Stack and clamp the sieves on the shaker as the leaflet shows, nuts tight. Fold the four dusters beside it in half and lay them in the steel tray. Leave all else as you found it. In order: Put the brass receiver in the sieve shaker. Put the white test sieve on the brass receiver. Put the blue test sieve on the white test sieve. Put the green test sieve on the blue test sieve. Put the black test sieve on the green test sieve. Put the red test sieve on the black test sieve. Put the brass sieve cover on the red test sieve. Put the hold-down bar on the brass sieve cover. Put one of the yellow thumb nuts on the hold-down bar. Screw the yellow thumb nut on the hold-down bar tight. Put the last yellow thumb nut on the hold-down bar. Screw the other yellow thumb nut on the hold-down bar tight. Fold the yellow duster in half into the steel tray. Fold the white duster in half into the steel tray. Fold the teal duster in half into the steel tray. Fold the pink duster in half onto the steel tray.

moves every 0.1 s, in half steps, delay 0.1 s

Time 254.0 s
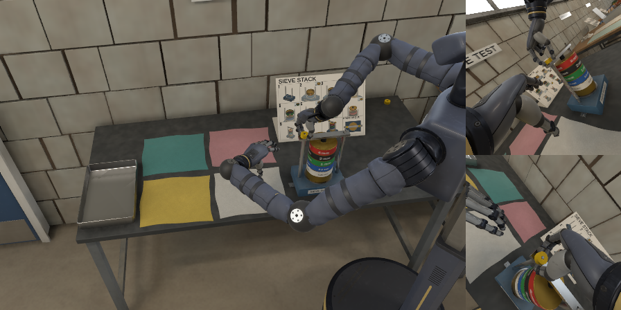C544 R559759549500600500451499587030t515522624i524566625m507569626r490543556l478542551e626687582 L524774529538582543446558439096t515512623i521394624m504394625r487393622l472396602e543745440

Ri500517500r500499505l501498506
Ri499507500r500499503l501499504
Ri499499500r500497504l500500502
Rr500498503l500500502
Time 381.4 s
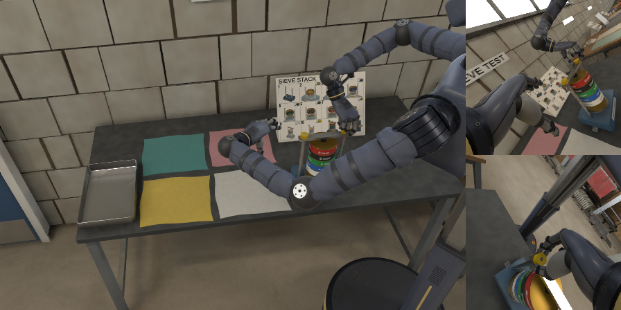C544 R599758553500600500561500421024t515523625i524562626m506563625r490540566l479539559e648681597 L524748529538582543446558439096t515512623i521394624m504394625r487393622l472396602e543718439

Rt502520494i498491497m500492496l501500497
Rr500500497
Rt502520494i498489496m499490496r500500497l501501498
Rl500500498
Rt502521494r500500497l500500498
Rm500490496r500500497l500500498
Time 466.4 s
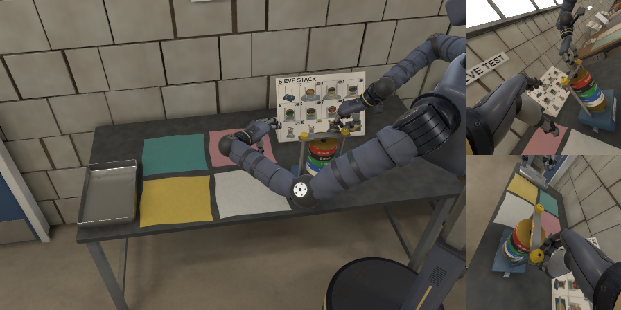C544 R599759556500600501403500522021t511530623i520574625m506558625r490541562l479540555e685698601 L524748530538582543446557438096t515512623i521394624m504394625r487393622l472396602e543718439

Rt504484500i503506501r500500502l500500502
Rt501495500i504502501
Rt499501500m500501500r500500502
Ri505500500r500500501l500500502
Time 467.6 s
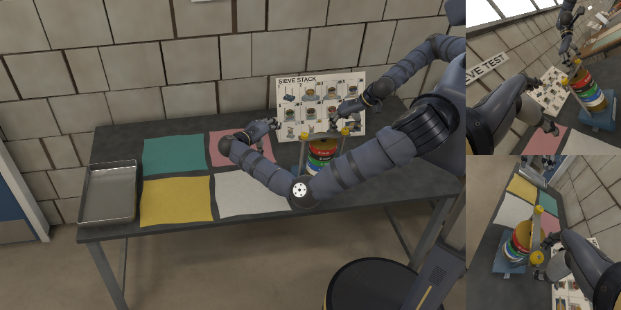C544 R598758554500600500402500521051t515514624i527579625m506580625r490540566l479539559e684698601 L524748530538582543446557438096t515512623i521394624m504394625r487393622l472396602e543718439

R500490494500484500500i499499500
R501496501500478500500i496501500
R501502504500474500500i496502500
R498504504500472500500e507476510
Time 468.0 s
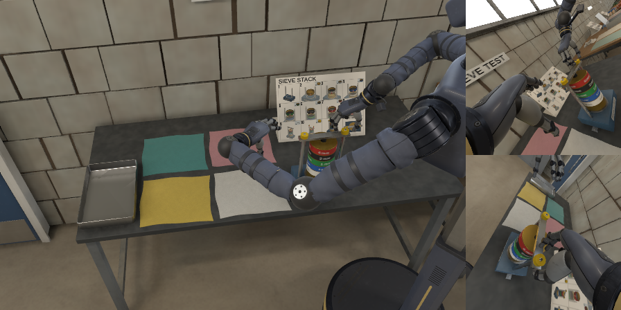C544 R598757554500600500400500505050t515514624i525578625m506580625r490540566l479539559e685695602 L524748529538582543446558439096t515512623i521394624m504394625r487393622l472396602e544718439

R500506500499478501500
R500504497
R500506497500498500500
R500506500
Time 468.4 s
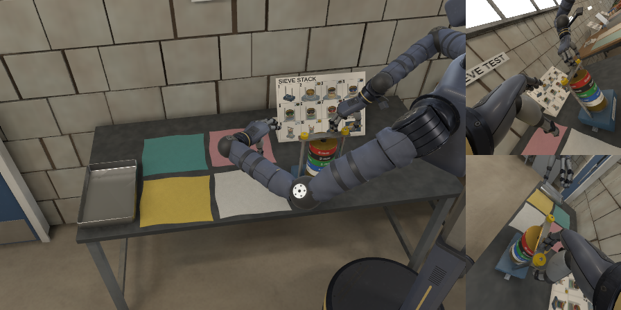C544 R598758553500600500400500495051t515514624i524579625m506580625r490540566l479539559e686693603 L524748529538582543446558439096t515512623i521394624m504394625r487393622l472396602e543718439

R501506501
hold
hold
hold
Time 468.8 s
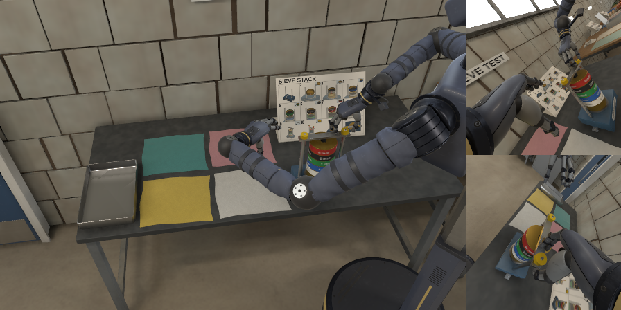C544 R598759554500600500400500495051t515514624i524579625m506580625r490540566l479539559e686693603 L524748529538582543446557439096t515512623i521394624m504394625r487393622l472396602e543718439

Rt500504500i500496500m500496500
R503500500t500505500i500495500m500495500
Rt500505500i500495500m500495500
Rt500504500i500495500m500495500
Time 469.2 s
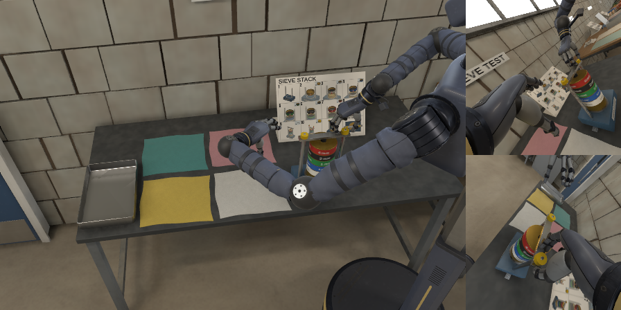C544 R599759554500600500400500495042t515518624i524575625m506575625r490540566l479539559e686693603 L524748529538582543446558439096t515512623i521394624m504394625r487393622l472396602e543718439

Rt500504500i500495500m500495500
Ri500495500m500495500
Rt500504500i500495500m500495500
Rt500504500i500495500m500495500
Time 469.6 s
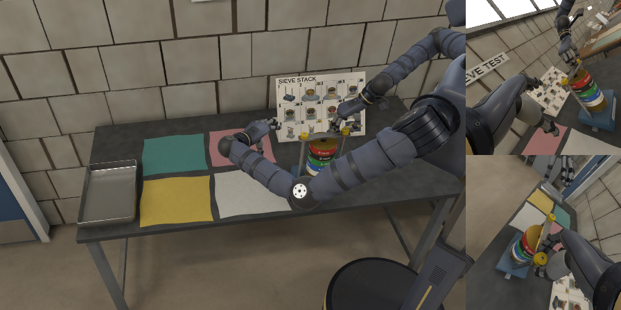C544 R599759554500600500400500495034t515521624i524570625m506570625r490540566l479539559e686693603 L524748529538582543446558439096t515512623i521394624m504394625r487393622l472396602e543718439

Rt500504500i500495500m500495500
R501500501500502500500t500504500i500494500m500495500
R501500501500508500500t500504500i500494500m500495500
R500500500500514500500t500499500i500499500m500498500
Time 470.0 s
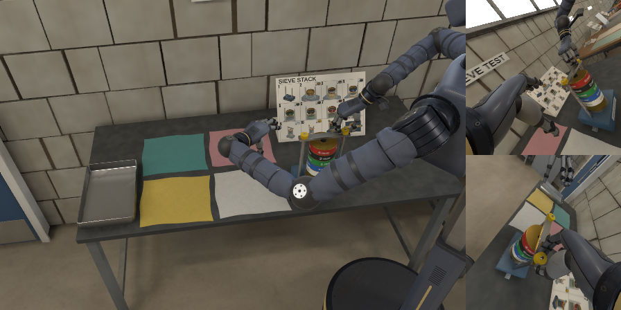C544 R599759554500600500400500498024t515525624i524564626m506564626r490540566l479539559e686694603 L524748529538582543446558439096t515512623i521394624m504394625r487393622l472396602e543718439

R501500499500522500500t501511498i499494498m500495498r500500499l500500499
R501500499500526500500t502524493i498489496m499490495r500500497l500500497
R500500500500524500500t504533488i497484494m499485493
R500500500500522500500t505531488r500500497
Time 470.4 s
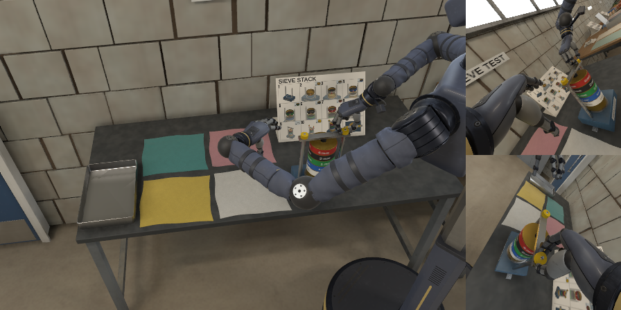C544 R599759554500600499401500515020t512527624i524562625m506563625r490540563l479540557e685698601 L524748529538582543446558439096t515512623i521394624m504394625r487393622l472396602e543718439

R500498500501514499500t507532488i497483494m499483493r500500497l501501498
Rt509531488l501501498
Rr500500497l501501498
Rt510532487r500500497l500500498
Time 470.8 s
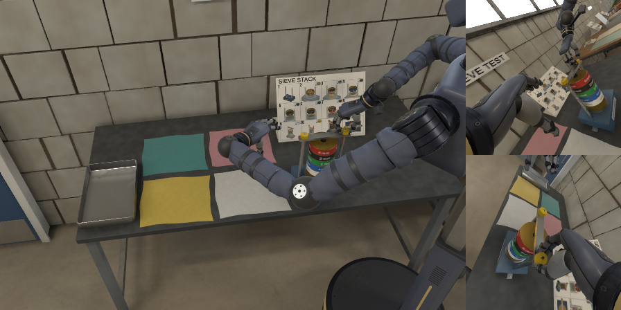C544 R599759554500600500402500521019t511527624i525561625m505563625r490540560l479540555e684699601 L524748529538582543446558439096t515512623i521394624m504394625r487393622l472396602e543718439

hold
Rt510532487r500501497l500500498
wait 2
Rt511532487r499501499l500501499
hold
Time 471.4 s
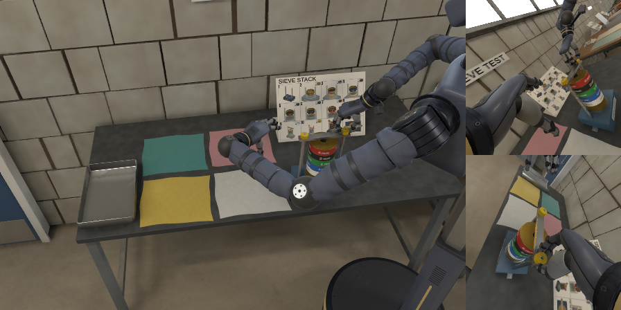C544 R599759554500600500402500521020t512528624i525562625m505563625r490541557l478541552e684699601 L524748529538582543446558439096t515512623i521394624m504394625r487393622l472396602e543718439

hold
R500498500500510500500t511532487r500502499e494502500
R500498500500518500500e490506498
R500498500500522500500
R501498501500526500500
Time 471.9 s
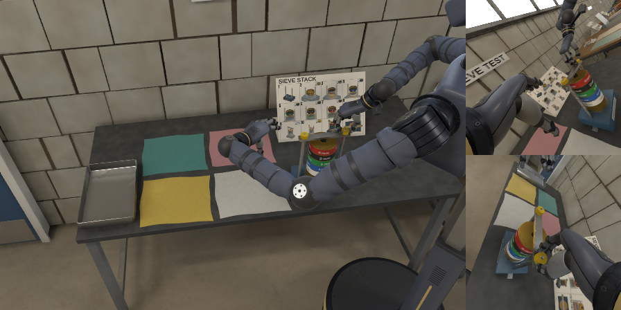C544 R599759554500600500405500531020t512527624i525561625m505563626r490543556l478542551e683701600 L524748529538582543446558439096t515512623i521394624m504394625r487393622l472396602e543718439

R501498501500528500500
R503498503500524500500i496484494m500482491
R503498503500514500500
hold
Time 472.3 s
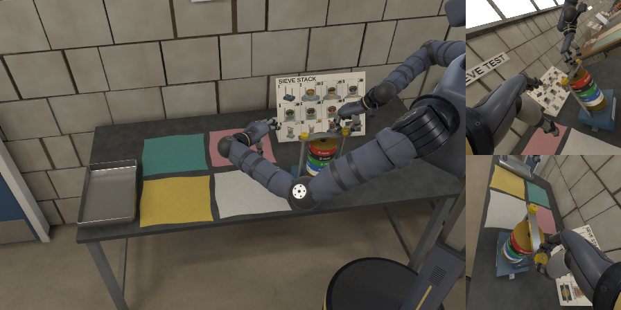C544 R598759553500600499410500544019t514528624i524560625m505564626r490543556l478542551e680704598 L524748529538582543446558439096t515512623i521394624m504394625r487393622l472396602e543718439

hold
R503500506501510499500
R503500506501520499500
R504498504500526500500
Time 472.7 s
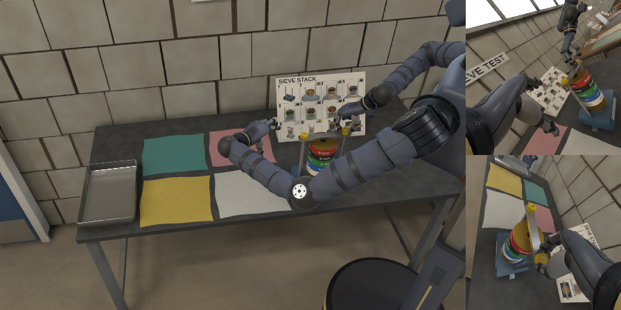C544 R598759553500600500413500550019t513528624i524560625m505564626r490543556l478542551e679706597 L524748529538582543446558439096t515512623i521394624m504394625r487393622l472396602e543718439

R503498506500528500500e481514490
R504500507500528500500t512531488i497486494m500480490
R505500506501524499500
R505498506501516499500
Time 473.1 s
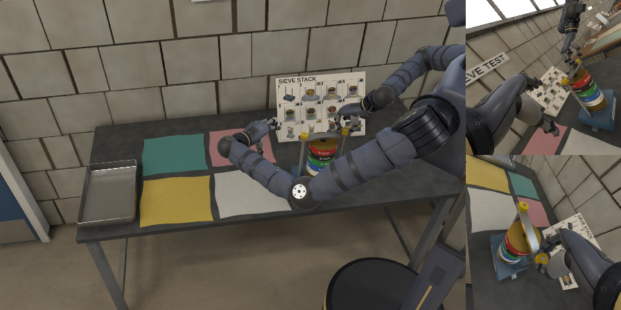C544 R598759553499600500424500565018t512528624i524559625m505565626r490543556l478542551e675709595 L524748529538582543446558439096t515512623i521394624m504394625r487393622l472396602e543718439

hold
hold
Rt511524492i498491496m500484493
Rt504508498i499497499m500494498
Rt500499500i500501500m500501500
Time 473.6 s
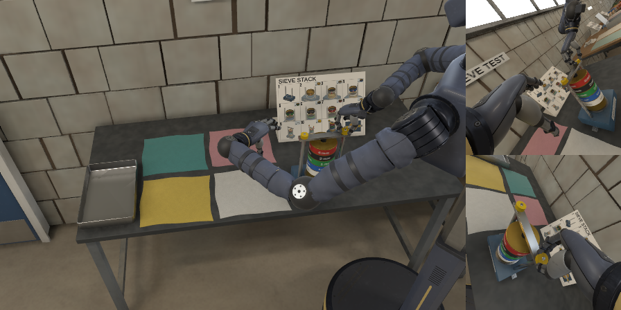C544 R598759553499600500425500566019t512528624i524559625m505565626r490543556l478542551e675709595 L524748529538582543446558439096t515512623i521394624m504394625r487393622l472396602e543718439

Rt500498500i500502500m500502500
Rt500497500i500503500m500503500
Rt500496500i499503500m500504500
Rt501490500i500514500m500511500r500498504l500499502
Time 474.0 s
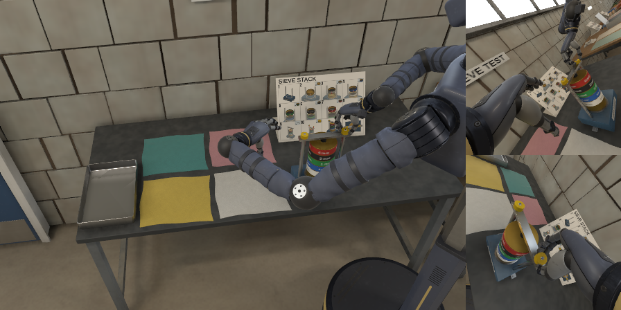C544 R599758554499600500426500567027t512524624i525564625m505569626r490543556l478542551e675709595 L524748529538582543446558439096t515512623i521394624m504394625r487393622l472396602e543718439

Rt502489500i500519499m501511499r500499504l501498505
Rt502492500i499517499r500498507l500499504
Rt502496500i499506500r500500504
Rr500500503l500500502
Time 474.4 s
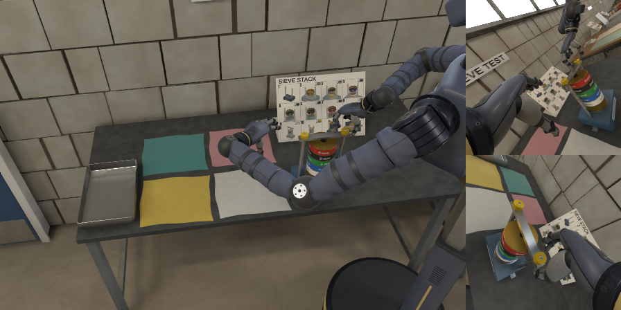C544 R599758554500600500426500567051t514514624i524582625m506580625r490541562l478540556e675709595 L524748529538582543446558439096t515512623i521394624m504394625r487393622l472396602e543718440

Ri500497501r500500502
Rr500500502
Ri500499500r500500502l500500502
Rr500500502
R500500500
Rr500499501
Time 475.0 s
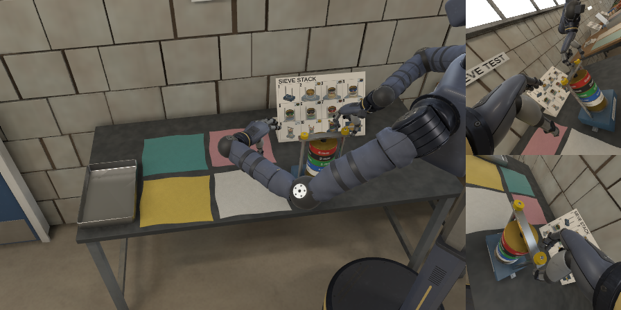C544 R599758554500600500426500567051t515514624i524579625m506580625r490540566l478540559e675709595 L524748529538582543446558439096t515512623i521394624m504394625r487393622l472396602e543718439

Rl501499501
Lr500502500
Li501500500m501500500r500520501l501508504
Li502500500r501552487l503537506
Lm502500500r502563458l507561486
Li502500500r502544447l506556457
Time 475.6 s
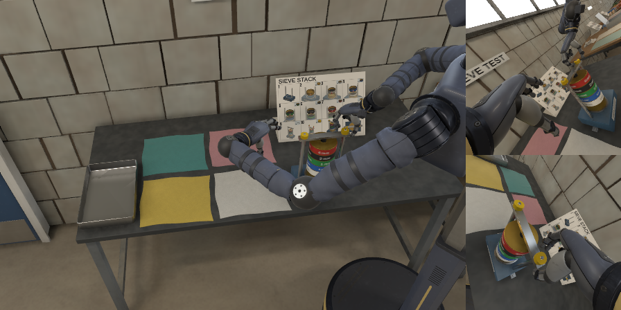C544 R599758554500600500426500567051t515514624i524579625m506580625r490540566l479539560e675709595 L524748529538582543446558439096t515512623i523395624m505394625r488444609l473433608e543718439

Lr502516459l505528452
Lr501502485l501504470
Lr500500498l500499493
R500498500t500496500i500505500m500504500 L500496500t500496501i500507501m500504500r500500497l500500498
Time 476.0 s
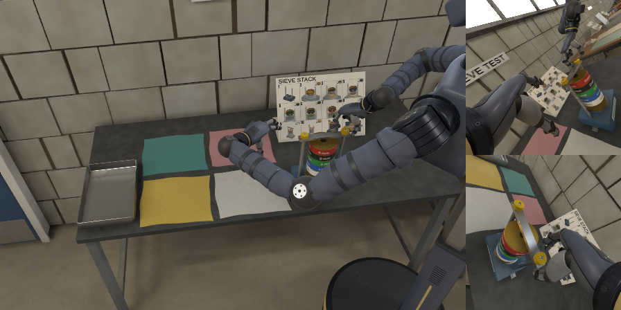C544 R599758554500600500426500567051t515514624i524579625m506580625r490540566l479539560e675709595 L524748529538582543446558439096t515512623i524395624m506394625r490460570l479461561e543718439

R500484500m500505500 L500478500t500488501i500515501m500512500
R500466500 L503454500t500489501i500514501m500512500l500500498
R503448503e489476512 L508430500t500487500i500511500m500512500
R507440505e493470517 L520420501t500488500i500504500m500512500
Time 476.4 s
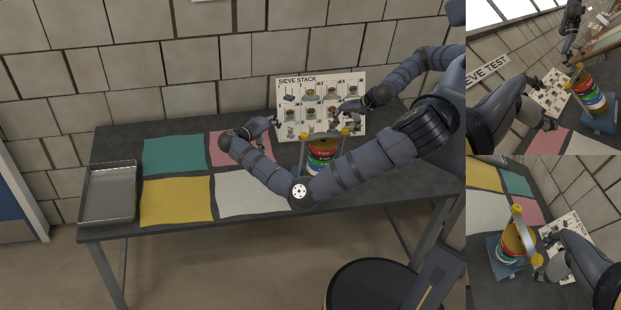C544 R599752554500600500426500567059t515510624i524584625m506584625r490540566l479539560e674707596 L525739529538582543446557439077t515500624i524410626m506406625r490460566l479461560e542716437

R513448515500496500500 L544444507497506505500t500494500i500504500m500505500
R520462525500492500500 L567476509494512511500t500495500i500504500m500505500
R520478525500484500500 L584494513494512511500t500495500i500502500m500501500
R515490519500478500500 L593500513494512511500t500485499i500505500m500506499r500500498l500499498
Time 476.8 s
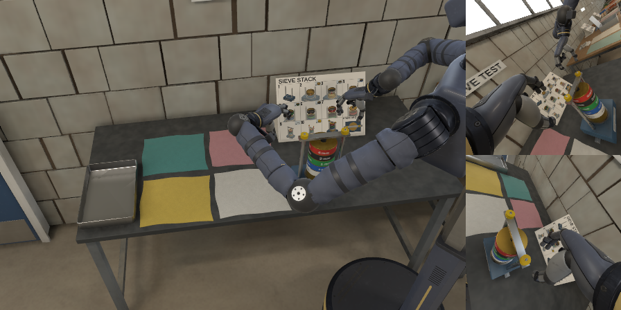C544 R602743558499600500421500562059t515510624i524584625m506585625r490540566l479539560e680700600 L538731531535586538438551440062t515492624i524415626m506414625r490460566l479461560e542716434

R516494521500476500500 L596504514494514511500t500496500i500502500m500502500r500500499l500500499
R520494525500476500500 L596504514491514511500t500503500i500501500l501500500
R522494531500476500500 L596504514491514511500r500500501l500500501
R526494535500474500500 L597502512494514511500i500499500e501502516
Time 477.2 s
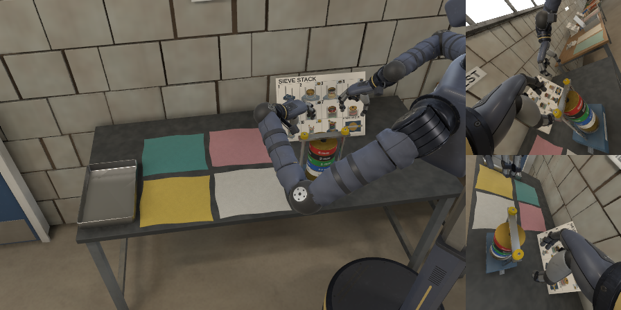C544 R606741564500600500411500546059t515510624i524584625m506585625r490540566l479539560e693694603 L559733534531591528428541444057t515489624i524417626m506416625r490460566l479461559e543718436

R528494534500474500500 L598502514494514511500
R527494533499476501500 L596502514494514511500
R527494533499476501500 L596504514494512511500
R525494534500476500500 L596504514492512512500
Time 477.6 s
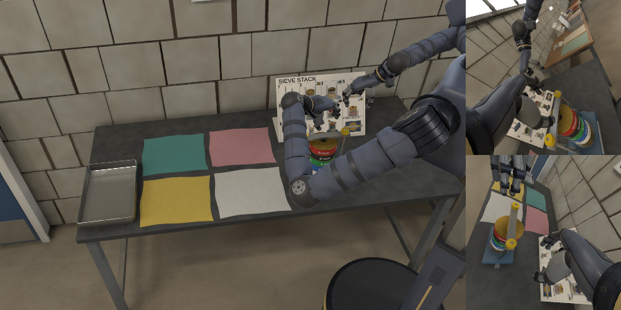C544 R612740571499600500404499528059t515510624i524584625m506585625r490540566l479539560e708686602 L580734536525595521419532450059t515491624i524416626m506416625r490460566l478461560e544719442

R525494534500476500500 L596502514492514512500
R528494534500476500500 L597502512494514511500
R528494534500476500500 L597504512494514511500
R527494533500474500500 L597504512492514512500
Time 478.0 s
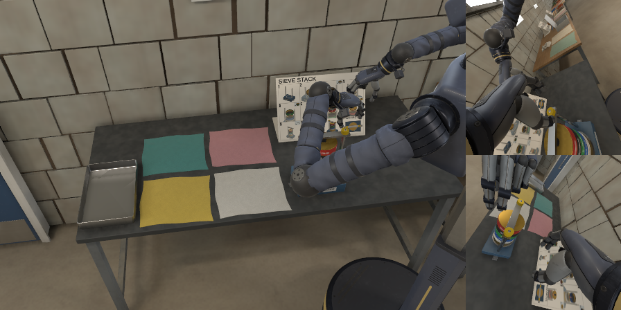C544 R618739579500600500400500510059t515510624i524584625m506585625r490540566l479539560e719679599 L602735539517598513412521458059t515491624i524416626m506416625r490460566l478461560e547721456

R525494534499474501500 L596504514492512512500
R525494534499476501500 L596504514494512511500
R525494534500476500500 L596504514494514511500
R525492534500476500500 L594502512494514511500
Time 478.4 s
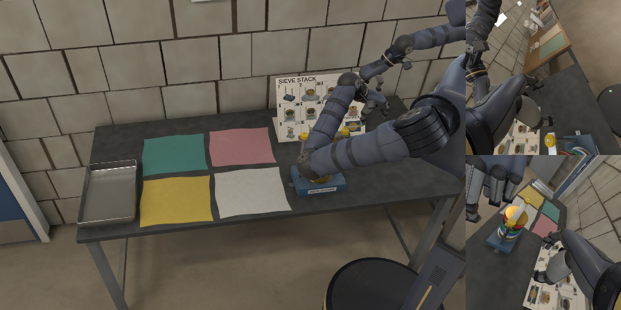C544 R624738586499600500400499491059t515510624i524584625m506585625r490540566l479539560e726675596 L623736542509599506407510466059t515491624i524416626m506416625r490460566l478461560e554721474

R522492531500478500500 L587502510494512511500
R519494524500480500500 L574502511495510510500
R515496516500484500500 L555502507497508505500
R511498512500490500500 L538502503498504504500
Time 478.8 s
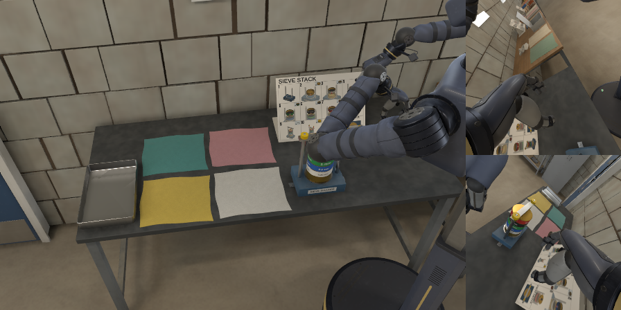C544 R628736592499600499403499476059t515510624i524584625m506585625r490540566l479539560e729673595 L639736544502600501404502474059t515491624i524416626m506416625r490460566l478461560e563719488

L518500500499502501500
R500500500500498500500
hold
hold
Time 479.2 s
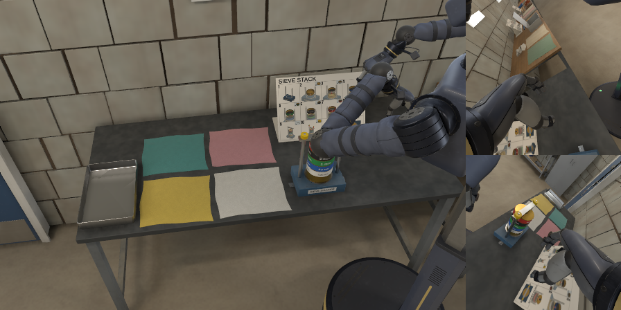C544 R629736593499600499403499474059t515510624i524584625m506585625r490540566l479539560e729673594 L642736544501600500403501474059t515491624i524416626m506416625r490460566l478461560e565719490

hold
hold
B500500502
L500500500 B501500508
B502500518
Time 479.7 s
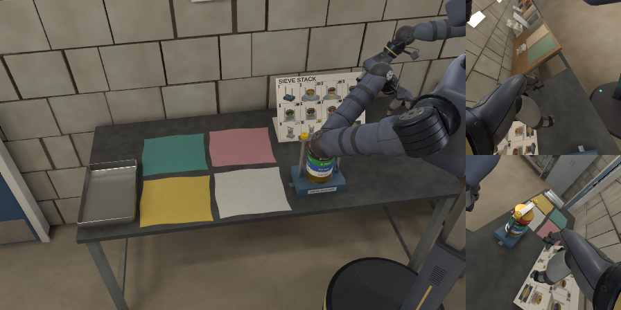C544 R628736593499600499404498473059t515510624i524584625m506585625r490540566l479539560e728673595 L641736544501600500404501474059t515491624i524416626m506416625r490460566l478461560e564719490

B504500528
R494500500 B505500537
L494500500 B506500545
B507500552
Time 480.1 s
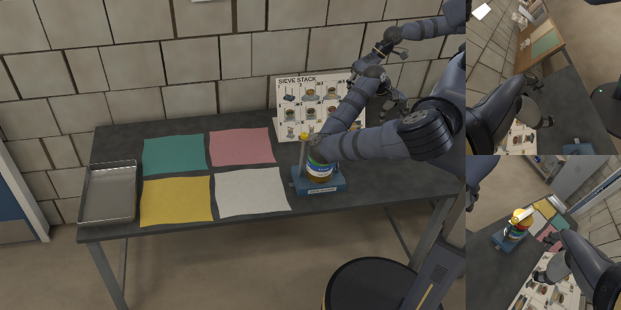C544 R613736590499600499407498463059t515510624i524584625m506585625r490540566l479539560e713673603 L632737543501600500407501463059t515491624i524416626m506416625r490460566l478461560e562719481

B508500559
B508501565
R497498497 B509501570
B510501574
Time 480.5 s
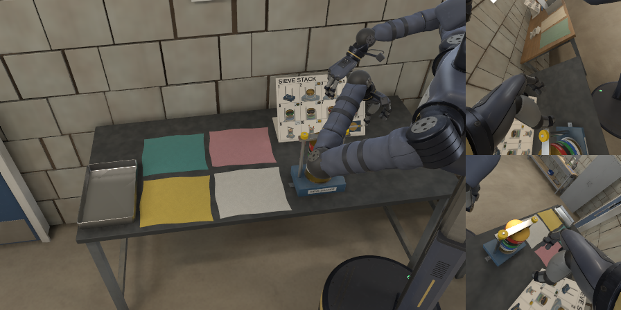C544 R588736581499600499416498446059t515510624i524584625m506585625r490540566l479539560e683673613 L615736539501600500416501446059t515491624i524416626m506416625r490460566l478461560e559719463

B511501577
B511501579
B510501580
B510501580
